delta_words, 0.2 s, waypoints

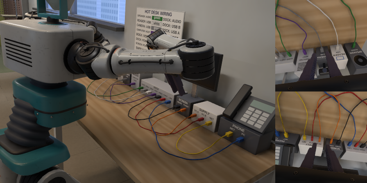R 194 347 1002, 44 84 31, -57 0 82, 30. L -126 377 1499, 45 84 31, -57 0 82, 30. Base. Camera 1284, 2 34 94, 100 -6 0

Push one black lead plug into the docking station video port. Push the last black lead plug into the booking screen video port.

done
